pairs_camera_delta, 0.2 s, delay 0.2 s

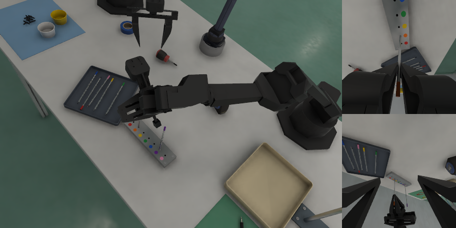R -63 -220 781, -8 90 42, 99 2 15, 66. L -89 -16 698, -37 8 93, -85 38 -37, 4. Camera 713, 14 -53 -84

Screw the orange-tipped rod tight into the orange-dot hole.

R: position x=+0 y=+0 z=+0 | L: position x=-1 y=+0 z=+0 rotation rx=+0.8 ry=-2.5 rz=-5.2 grip=-4
